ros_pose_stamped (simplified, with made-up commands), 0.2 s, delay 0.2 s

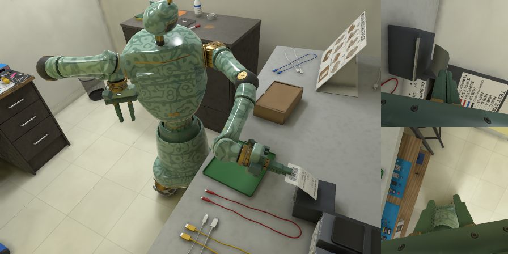R 487 -145 224, 20 0 -98, 1 -100 0, 34. L 764 372 146, 47 87 -17, 8 15 98, 0. Base. Camera 1252 106 814, -75 -2 -66, 7 99 -11
right_pose: {position: {x: 0.4866, y: -0.1449, z: 0.2244}, orientation: {x: 0.995, y: 0.005, z: 0.102, w: 0.000}}
right_gripper: {position: 0.0335}
left_pose: {position: {x: 0.7637, y: 0.3716, z: 0.1457}, orientation: {x: 0.189, y: 0.742, z: 0.623, w: 0.157}}
left_gripper: {position: 0.0001}
base: {forward: 0.0000, left: 0.0000, turn_left: 0.000}

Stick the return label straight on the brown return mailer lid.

right_pose: {position: {x: 0.4862, y: -0.1452, z: 0.2244}, orientation: {x: 0.995, y: 0.005, z: 0.103, w: 0.000}}
left_pose: {position: {x: 0.7173, y: 0.3078, z: 0.1840}, orientation: {x: 0.192, y: 0.758, z: 0.604, w: 0.152}}
left_gripper: {position: 0.0000}
base: {forward: 0.0000, left: 0.0001, turn_left: 0.000}
